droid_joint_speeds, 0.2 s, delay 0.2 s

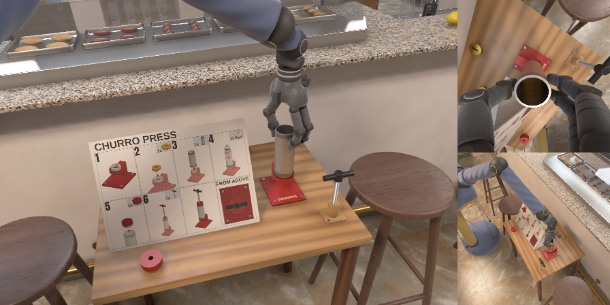R joints -32 132 -60 73 13 51 -79, 402 -1091 208, 0 1 -100, -94 -33 -1, 50, tips 0 -40 176, 15 33 178, -15 31 178. Torso joints 640. Base. Camera -351 -673 758, 78 -25 -57, -34 -94 -5

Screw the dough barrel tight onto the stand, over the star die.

[0.25, -0.15, 0.26, -0.05, -0.80, 0.04, 1.38, 0.77, 0.000, 0.000, 0.000, 0.000, 0.000, 0.000, 0.000, 0.000, 0.000, 0.000, 0.000, 0.000, 0.00]
